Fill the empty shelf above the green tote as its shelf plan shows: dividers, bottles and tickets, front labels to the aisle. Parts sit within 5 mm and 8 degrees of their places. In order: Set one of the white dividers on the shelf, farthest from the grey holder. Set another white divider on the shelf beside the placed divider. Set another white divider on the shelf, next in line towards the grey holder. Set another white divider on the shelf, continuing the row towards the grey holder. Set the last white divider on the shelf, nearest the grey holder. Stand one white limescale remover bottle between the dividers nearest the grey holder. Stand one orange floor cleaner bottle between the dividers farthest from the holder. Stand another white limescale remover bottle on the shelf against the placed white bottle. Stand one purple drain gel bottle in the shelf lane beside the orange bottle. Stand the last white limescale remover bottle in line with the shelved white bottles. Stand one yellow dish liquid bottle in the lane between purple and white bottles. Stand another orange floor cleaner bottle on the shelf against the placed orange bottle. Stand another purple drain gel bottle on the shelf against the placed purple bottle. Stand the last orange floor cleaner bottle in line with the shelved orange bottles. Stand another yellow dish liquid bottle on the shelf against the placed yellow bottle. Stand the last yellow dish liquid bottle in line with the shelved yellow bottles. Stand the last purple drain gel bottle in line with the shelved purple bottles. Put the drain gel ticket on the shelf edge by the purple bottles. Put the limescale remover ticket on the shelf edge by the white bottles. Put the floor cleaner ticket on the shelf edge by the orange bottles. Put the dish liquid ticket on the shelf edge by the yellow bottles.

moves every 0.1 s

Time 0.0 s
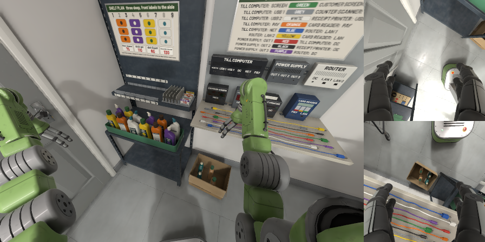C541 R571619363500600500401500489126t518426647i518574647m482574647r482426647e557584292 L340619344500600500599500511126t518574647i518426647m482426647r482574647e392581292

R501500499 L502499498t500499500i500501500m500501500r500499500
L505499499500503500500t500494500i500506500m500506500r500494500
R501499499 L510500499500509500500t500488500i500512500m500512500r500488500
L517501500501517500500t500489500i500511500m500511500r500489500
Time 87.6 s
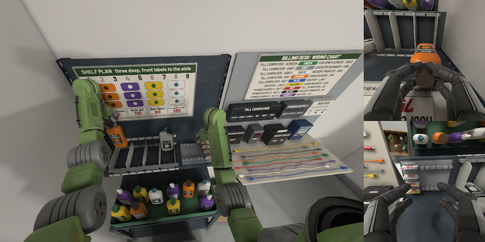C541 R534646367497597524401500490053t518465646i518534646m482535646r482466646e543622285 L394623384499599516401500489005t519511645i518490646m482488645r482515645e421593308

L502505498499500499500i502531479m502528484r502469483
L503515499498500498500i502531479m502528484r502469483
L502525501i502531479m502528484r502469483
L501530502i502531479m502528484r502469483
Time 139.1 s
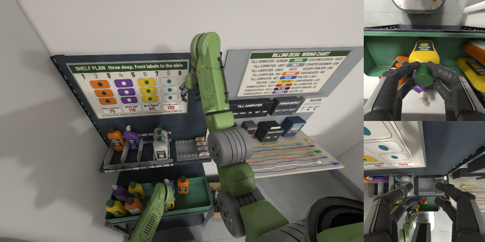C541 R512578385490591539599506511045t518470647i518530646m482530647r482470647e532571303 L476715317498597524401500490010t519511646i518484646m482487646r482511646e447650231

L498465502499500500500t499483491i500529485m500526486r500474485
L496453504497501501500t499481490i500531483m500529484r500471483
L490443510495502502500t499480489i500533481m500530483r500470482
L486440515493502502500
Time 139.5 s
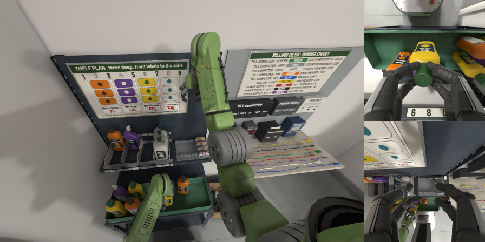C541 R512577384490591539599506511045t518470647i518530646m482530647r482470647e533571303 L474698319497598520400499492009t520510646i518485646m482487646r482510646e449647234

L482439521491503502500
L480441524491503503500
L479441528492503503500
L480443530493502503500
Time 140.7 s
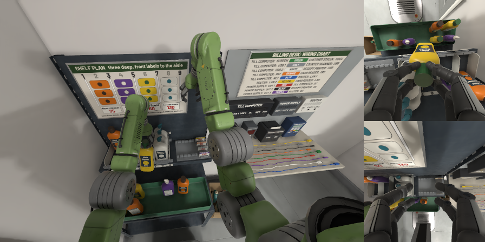C541 R512578384490591539599506511045t518470647i518530646m482530647r482470647e533571302 L448631357493600497400493500008t520509645i518486646m482488645r482510645e451594285

L480463543503498499500e490466542
L480475550506497499500
L482488554510496498500t498482490i501533480m501529484r501471483
L485497554512495497500e489502535
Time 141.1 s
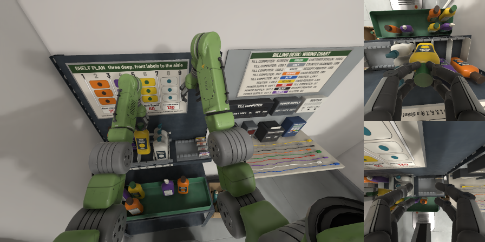C541 R512577384490591539599506511045t518470647i518530646m482530647r482470647e533571302 L440619378495600503400495496007t520509645i518486646m482487645r482510645e446584303

L489503545511495497500
L493503534509496498500
L496502520507498499500
L499500509505499499500i501532480m501529483r501471483
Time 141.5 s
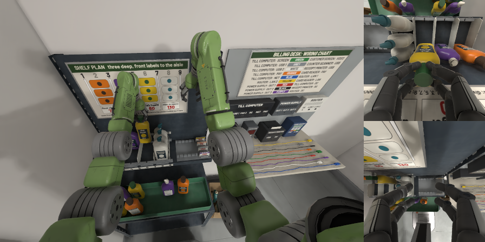C541 R512577384490591539599506511045t518470647i518530646m482530647r482470647e533570301 L436621394498599513401499490007t520509645i518486646m482487645r482510645e444583311

L501499502i501532481m501529484r501471484
Li501532481m501529484r501471484
L501499498i501532481m501529484r501471484
Li501532481m501529484r501471484
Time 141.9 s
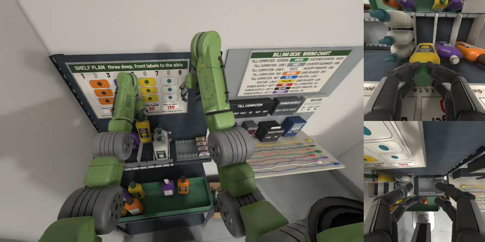C541 R512577384490591539599506511045t518470647i518530646m482530647r482470647e533570302 L436621395499599515401500489007t520509645i518486646m482488645r482510645e443583312

Li501532481m501529484r501471484
Li501532481m501529484r501471484
Li501532480m502529483r502471483
Li502532480m502529483r502471483
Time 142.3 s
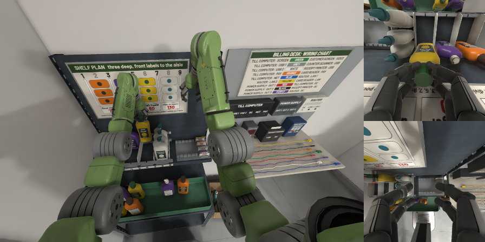C541 R512577384490591539599506511045t518470647i518530646m482530647r482470647e533570302 L436621395499599515401500489007t520509645i518486646m482488645r482510645e443584312

L501497496i502532481m502529484r502471484
L502497495i502532481m502529484r502471484
Li502532481m502529484r502471484
Li502532480m502529484r502471484
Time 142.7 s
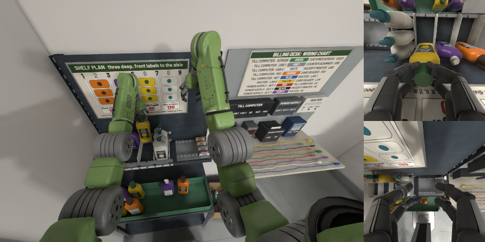C541 R512577384490591539599506511045t518470647i518530646m482530647r482470647e533570302 L436621395498599515401500489007t520509645i518486646m482488645r482511646e443584311

Li502532480m502529484r502471484
Li502532480m502529484r502471484
L500499497t497482491i502532480m502529484r502471484
L499508499500502498500i502532480m502529484r502471484
L498518501499503496500i502532480m502529484r502471484
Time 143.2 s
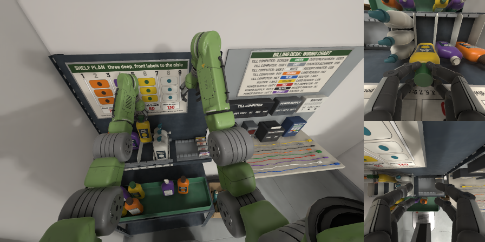C541 R512577384490591539599506511045t518470647i518530646m482530647r482470647e533570302 L436623395500599515400501491007t519510646i518486646m482487645r482510646e443585312

L498527502t498482490i502532480m502529484r502471484
L499531502500501499500i502532480m502529484r502471484
L500531500i502533479m502529484r502471484
L501525499i502532480m502529484r502471484
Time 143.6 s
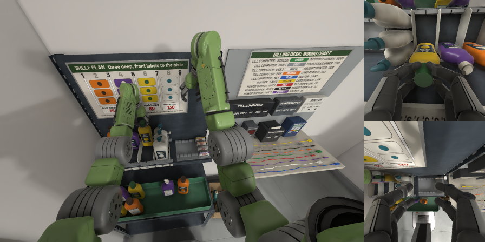C541 R512577384490591539599506511045t518470647i518530646m482530647r482470647e533570302 L436636397503599514400504493007t519510646i518486646m482488645r482511646e442591312

L501516497i502532480m502529484r502471484
L501508497i502532480m502529484r502471484
L501502497i502532480m502529484r502471484
Li502532480m502529484r502471484
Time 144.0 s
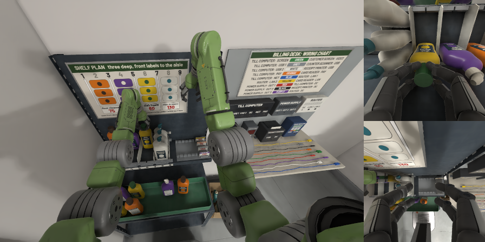C541 R512577384490591539599506511045t518470647i518530646m482530647r482470647e533570302 L436642397503599514400504493007t519510645i518486646m482487645r482511646e442594311

Li502532480m502529484r502471484
Li502532480m502529484r502471484
Li502533480m502529484r502471484
L500500497t498484492i502530482m502526486r502474486
L500499497t499492497i501515494m501513495r501487495
Lt500501500i500499500m500500501r500500501
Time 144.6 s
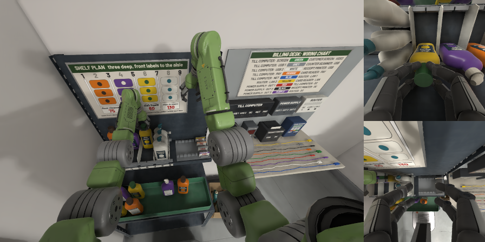C541 R512577384490591539599506511045t518470647i518530646m482530647r482470647e533570302 L436642397503599514400504493008t520510646i518486646m482487646r482511646e442594312

Lm500499500r500501500
L500499498t500502500i500499500m500499500r500501500
Li500499499m500499499r500502499
Lt499504500i500497500m500497500r500504500
Lt499511500i500491500m500491500r500511500
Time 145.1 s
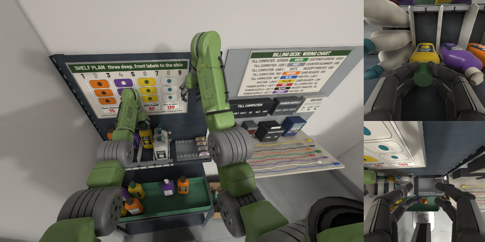C541 R512577384490591539599506511045t518470647i518530646m482530647r482470647e533570302 L436642397503599514400504493014t520513646i518483646m482484646r482514646e442594312

Lt498513500i500490500m500489500r500512500
Lt499508500r500507500
Lt500501500i500499500m500499500
Li500503501m500502501r500499501
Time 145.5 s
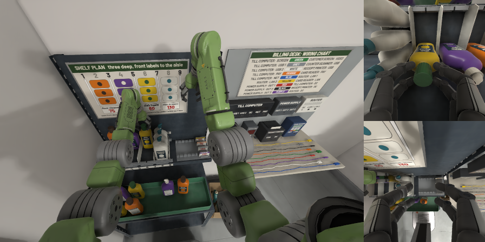C541 R512577384490591539599506511045t518470647i518530646m482530647r482470647e533570302 L436642397503599514400504493034t518524646i518474646m482474646r482524646e442594312

Li500503501
Li500502500
Lm500501500
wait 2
L501489498t500504501i500496500m500496500r500504500
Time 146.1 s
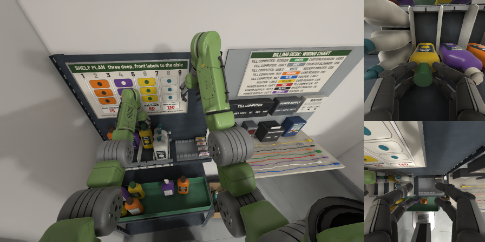C541 R512577384490591539599506511045t518470647i518530646m482530647r482470647e533570302 L436642397503599514400504493030t519523646i518477647m482477647r482523647e442594312

L501477498
L501467496
L501466491500501500500
L503474480500504500500
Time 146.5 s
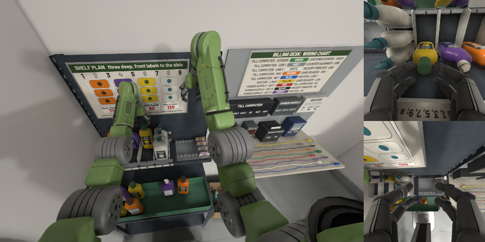C541 R512577384490591539599506511045t518470647i518530646m482530647r482470647e533570302 L436630396503599515400504493037t519527647i518473647m482473647r482526647e442589312

L506487467500507500500
L509503453499510500500
L512515444499512500500
L517526442498512500500
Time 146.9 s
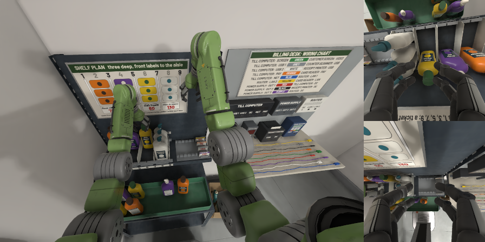C541 R512577384490591539599506511045t518470647i518530646m482530647r482470647e533570302 L439630379505599515400504506037t519527647i518473647m482473647r482527647e443600299

L521532444497511500500
Re500502503 L528537451497509500500e513524457
L535540458496506501500
L541543467496502501500
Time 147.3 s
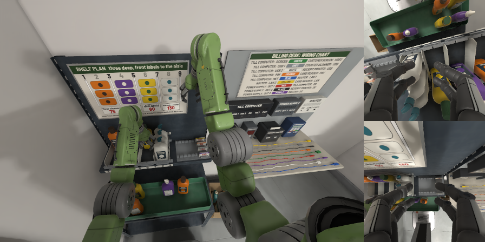C541 R512578384490591539599506511045t518470647i518530646m482530647r482470647e533572303 L450646359506599513402503519037t519527647i518473647m482473647r482527647e448614280

L545545475496499501500
L547544482496498501500
L548544485496497501500
L548544486496496500500
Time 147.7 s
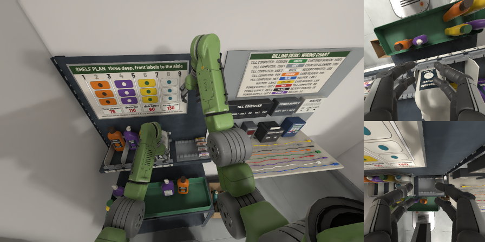C541 R512579384490591539599506511045t518470647i518530646m482530647r482470647e532572303 L469665350503600507401502516037t519527647i518473647m482473647r482527647e455625273

L548544487497495501500
L547545488497495501500
L546545489498496501500
L543547490498496500500
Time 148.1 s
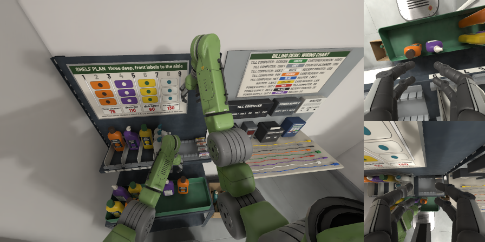C541 R512579384490591539599506511045t518470647i518530646m482530647r482470647e532572303 L489684346500600502400500509037t519527647i518473647m482473647r482527647e463633272

L538548491498496500500
L527543494
L516535496500499499500
L506523498
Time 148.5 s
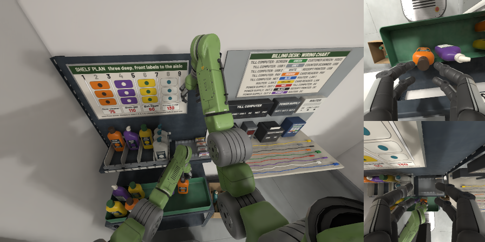C541 R512579384490591539599506511045t518470647i518530646m482530647r482470647e532572303 L501702343499600499400499505037t519527647i518473647m482473647r482527647e468636274

L501512498
L499504499
hold
hold
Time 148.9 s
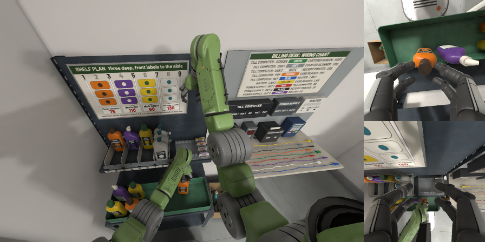C541 R512579384490591539599506511045t518470647i518530646m482530647r482470647e532572303 L502706343500600500400500505037t519527647i518473647m482473647r482527647e468636274

hold
hold
hold
L499500500
L498500500
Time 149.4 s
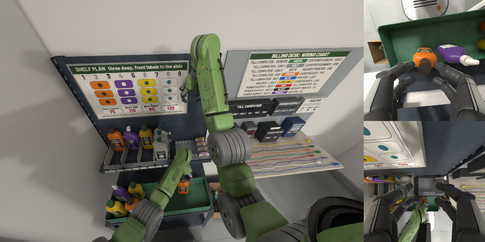C541 R512579384490591539599506511045t518470647i518530646m482530647r482470647e532572303 L502706343500600500400500505037t519527647i518473647m482473647r482527647e468636274

L499499500
hold
L500499499
L499501499t500496500i500503500m500503500r500496500
L499508499500499500500t500494500i500505500m500506500r500494500
